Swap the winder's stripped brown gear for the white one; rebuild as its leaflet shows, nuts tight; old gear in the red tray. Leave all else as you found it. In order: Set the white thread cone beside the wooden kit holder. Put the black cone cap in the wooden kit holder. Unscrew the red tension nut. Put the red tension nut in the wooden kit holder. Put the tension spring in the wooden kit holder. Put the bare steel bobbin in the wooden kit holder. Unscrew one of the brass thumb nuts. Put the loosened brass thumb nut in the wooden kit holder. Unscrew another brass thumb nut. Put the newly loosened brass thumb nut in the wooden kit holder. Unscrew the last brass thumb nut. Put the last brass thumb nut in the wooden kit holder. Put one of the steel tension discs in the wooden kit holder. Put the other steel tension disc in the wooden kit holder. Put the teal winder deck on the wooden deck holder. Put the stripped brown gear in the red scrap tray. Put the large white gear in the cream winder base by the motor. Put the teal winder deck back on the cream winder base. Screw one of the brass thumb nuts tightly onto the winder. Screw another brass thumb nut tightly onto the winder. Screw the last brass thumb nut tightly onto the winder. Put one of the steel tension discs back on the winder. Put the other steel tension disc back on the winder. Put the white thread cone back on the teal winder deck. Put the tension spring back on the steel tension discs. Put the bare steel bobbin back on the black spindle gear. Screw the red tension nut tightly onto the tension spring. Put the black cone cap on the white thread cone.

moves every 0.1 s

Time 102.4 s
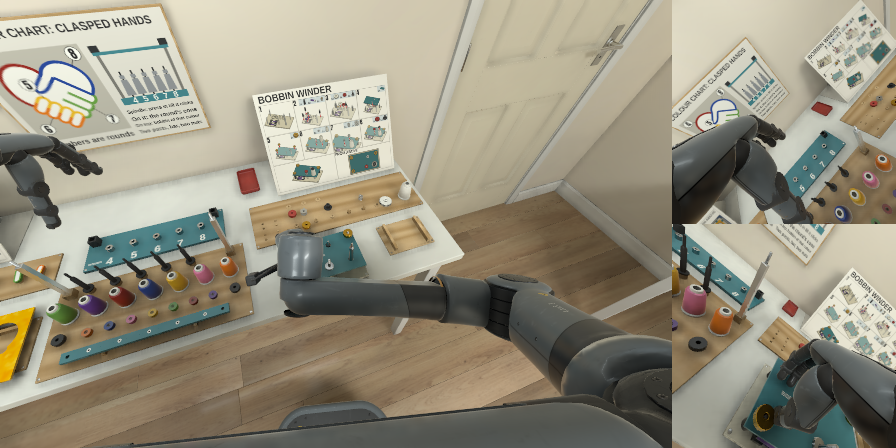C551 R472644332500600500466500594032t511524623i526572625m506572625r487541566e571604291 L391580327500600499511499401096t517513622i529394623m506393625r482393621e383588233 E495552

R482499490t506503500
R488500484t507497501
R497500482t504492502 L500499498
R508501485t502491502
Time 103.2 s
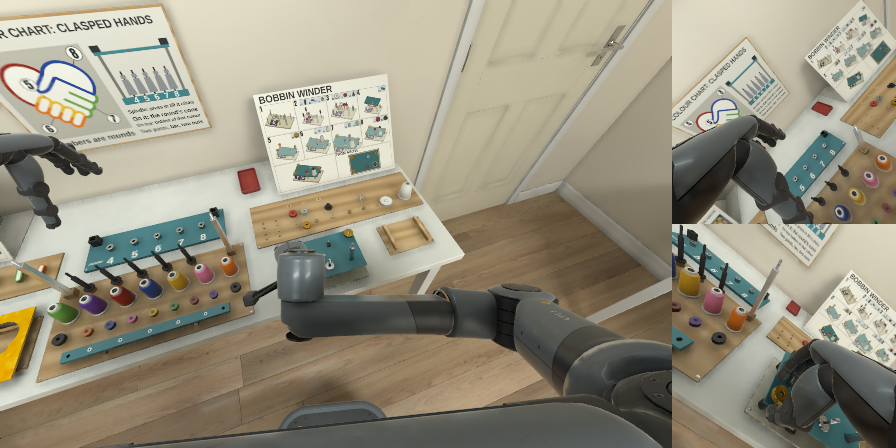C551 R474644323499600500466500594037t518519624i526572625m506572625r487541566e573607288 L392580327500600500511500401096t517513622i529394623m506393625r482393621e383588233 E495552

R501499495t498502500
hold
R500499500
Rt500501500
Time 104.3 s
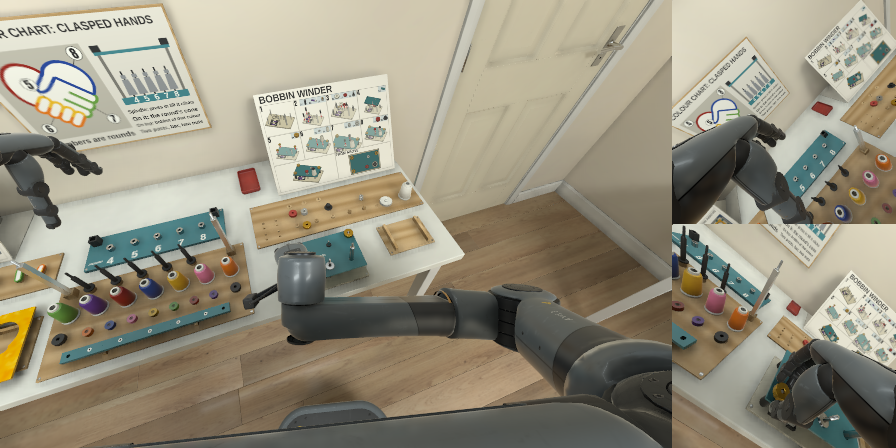C551 R475644322500600500466500594024t517526624i525568625m506566625r487541566e573606288 L392580327500600500511500401096t517513622i529394623m506393625r482393621e383588233 E495552

Rt500505500i500495500m500495500
Rt500505500i500495500m500499500
Rt501509497i500496499m500495498r500500499
Rt502518494i499492497m500490496r500500497
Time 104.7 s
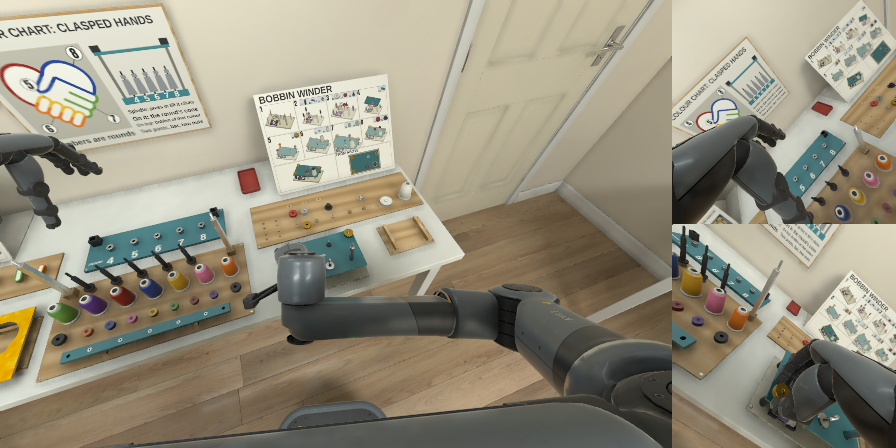C551 R475644322500600500466500594018t517530623i525565625m506564624r487541566e573606288 L392580327500600500511500401096t517513622i529394623m506393625r482393621e383588233 E495552

Rt502521492i499490496m500489495
R500499500t502519493r500500497
R500497500t502520492i499489496m500489495r500500497
R500496500t503522491i499488496m500488495
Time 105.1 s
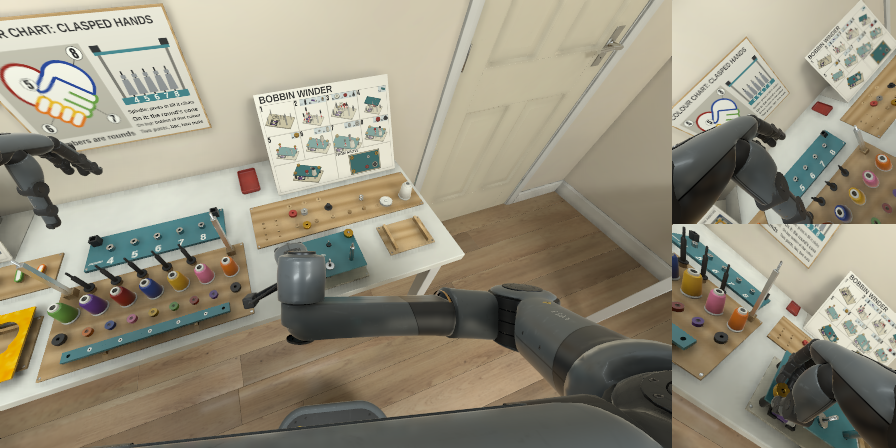C551 R475643322499600500466500594016t517531623i525564624m506563624r487541562e573606288 L392580327500600500511500401096t517513622i529394623m506393625r482393621e383588233 E495552

Rt503524491m500487495r500500497
Rt504526490i499487496m500486494
Rt504527489r500501497
Rt504526490m500487494
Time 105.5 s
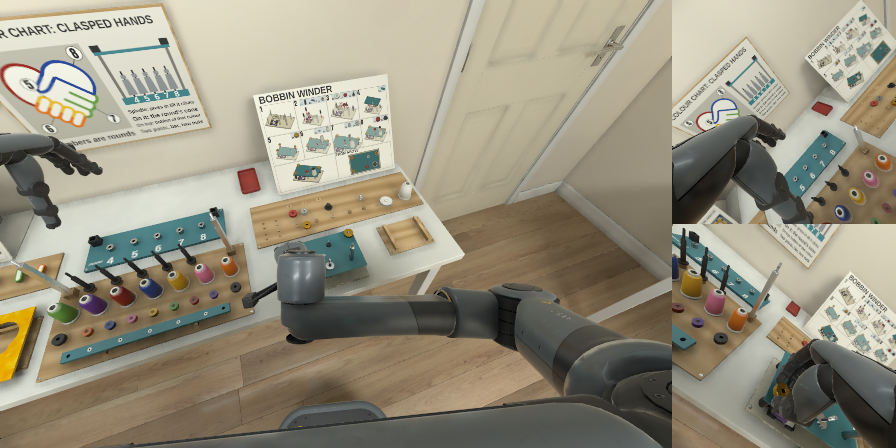C551 R475643322500600500466500594015t517532623i525564624m506563624r487541559e573606288 L392580327500600500511500401096t517513622i529394623m506393625r482393621e383588233 E495552

R500495500t503524491i499488496m500488495r500501498
R500485500t503522491r500501498
R498479508t503521492i499489496m500489495
R495479521t503520493i499490497
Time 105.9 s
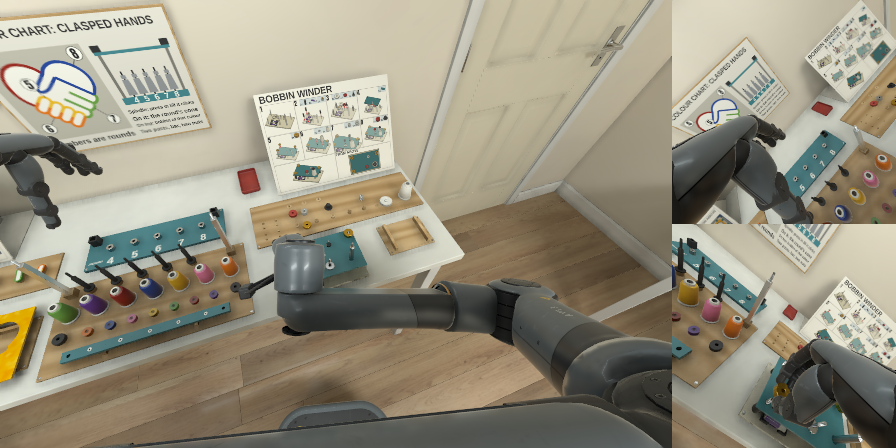C551 R474636325499600500466500594015t517531623i525564624m506563624r486542556e572605290 L392580327500600500511500401096t517513622i529394623m506393625r482393621e383588233 E495552

R493487535m500490496
R490498545e488488517
R489506550t502519493e486487517
R489508550e484488515
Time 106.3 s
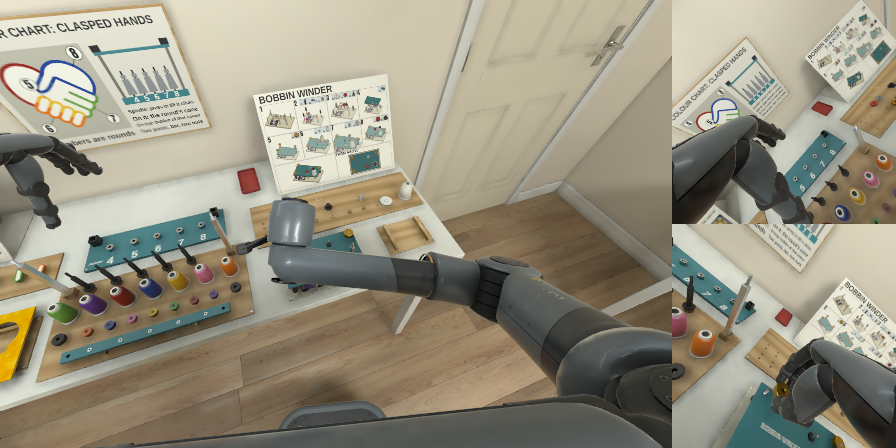C551 R469636344500600499466501594016t517531623i525564624m506563624r486543556e566600296 L392580327500600500511500401096t517513622i529394623m506393625r482393621e383588233 E495552

R489509550e482488514
R489509550
R491515545t503521492m500489495
R493528534
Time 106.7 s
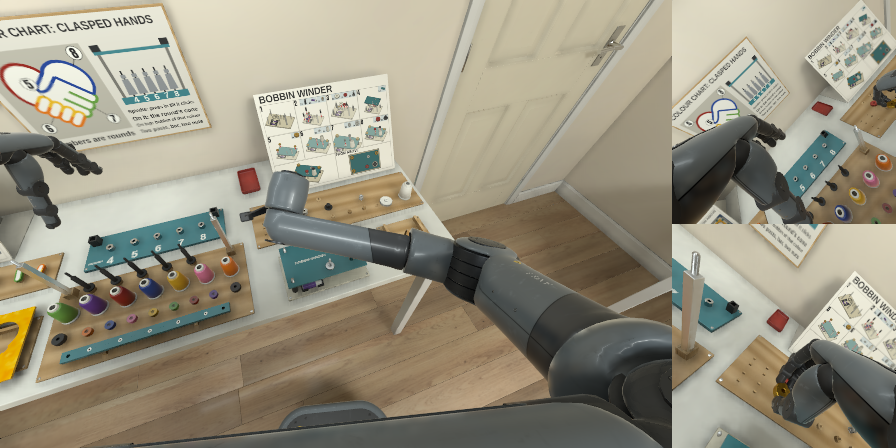C551 R465642364500600499466501594016t517531622i525564624m506563624r486543556e557595302 L392580327500600500511500401096t517513622i529394623m506393625r482393621e383588233 E495552

R496534521
R499533509
R500526501
R500519499
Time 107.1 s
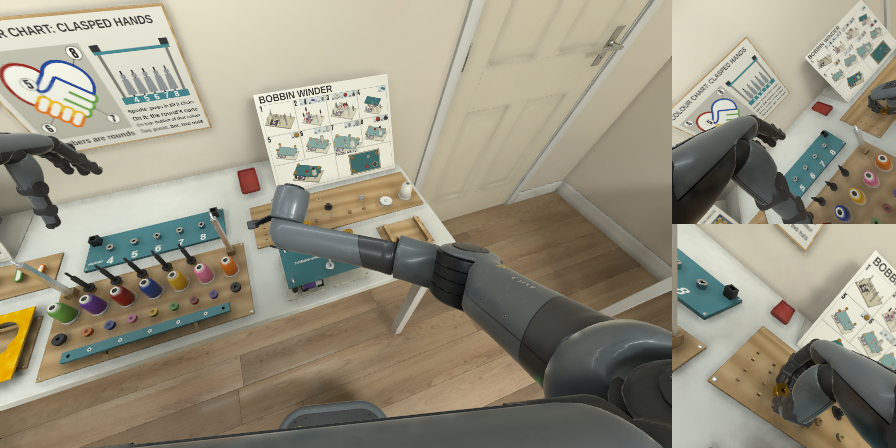C551 R463655368500600499466500594015t517532622i525564624m506563624r486543556e551597300 L392580327500600500511500401096t517513622i529394623m506393625r482393621e383588233 E495552

R500512499
hold
hold
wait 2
Rt501511497i500494498m500494498
